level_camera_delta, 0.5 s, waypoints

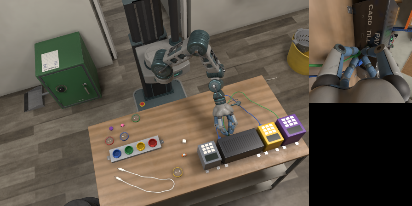R 243 1344 627, 19 62 -76, -57 -56 -60, 20, tips 0 -22 157, 18 0 156, 0 18 156, -22 0 157. Base. Camera 2186, -10 84 53, 99 12 0

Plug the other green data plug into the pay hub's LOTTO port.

R504501488500500500498t500502499i500500500m500500500r503500499 B500500500
